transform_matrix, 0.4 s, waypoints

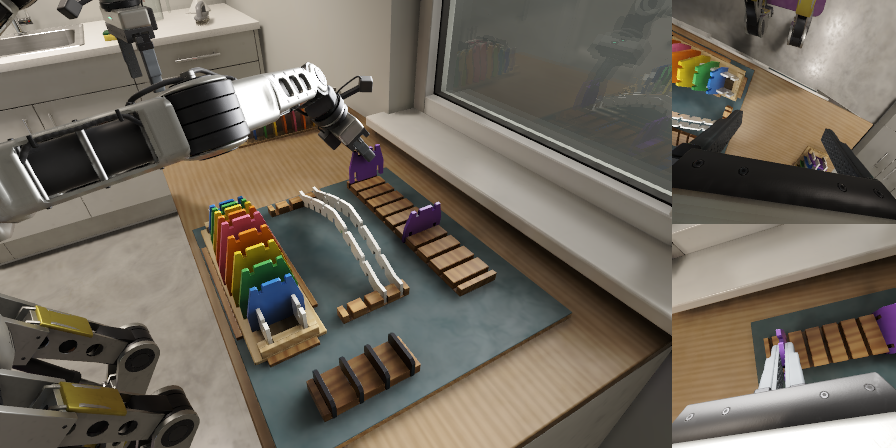R 704 -166 114, 57 -13 -81, -22 -97 0, 5. L 391 104 294, 0 0 -100, 0 100 0, 110. Base. Camera 179 -729 528, 48 63 -61, 77 -64 -5
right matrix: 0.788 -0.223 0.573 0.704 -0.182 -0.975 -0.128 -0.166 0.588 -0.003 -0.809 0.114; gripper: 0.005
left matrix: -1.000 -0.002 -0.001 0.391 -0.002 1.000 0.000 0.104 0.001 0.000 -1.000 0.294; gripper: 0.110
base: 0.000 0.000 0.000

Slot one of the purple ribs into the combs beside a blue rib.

right matrix: 0.790 -0.223 0.572 0.566 -0.182 -0.975 -0.129 -0.121 0.586 -0.002 -0.810 0.141; gripper: 0.000
